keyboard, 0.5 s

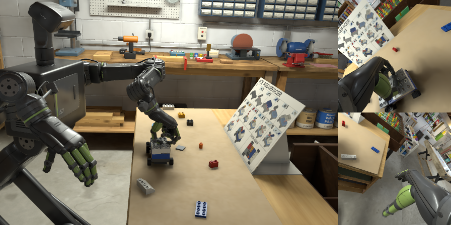R -213 375 622, 0 100 0, 97 0 -24, 96, tips 15 -12 123, 21 106 124, 4 106 125, -13 107 122, -28 104 102. L 7 480 1009, -3 100 -1, -100 -3 -7, 8, tips 18 -30 107, 18 -62 108, 7 -45 63, -10 -43 56, -22 -42 51. Base. Camera 563, 2 33 94, 100 -5 0

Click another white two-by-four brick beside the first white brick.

R> a1 r1 L> a1 f10 x8
